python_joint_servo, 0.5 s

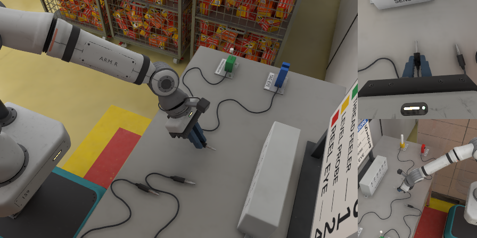R joints -28 24 98 -28 34 53, 640 245 44, 51 -3 -86, -8 -100 -1, 13. Torso joints 343. Base. Camera 755 -172 709, -24 56 -80, 92 40 0
arm.servo_j([-0.495, 0.423, 1.714, -0.497, 0.602, 0.928])
arm.gripper.move(0.013)
torso.move(0.343)
base.move(0.000, 0.000, 0.000)

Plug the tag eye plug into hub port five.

arm.servo_j([-0.318, 0.387, 1.623, -0.280, 0.646, 0.533])
arm.gripper.move(0.000)
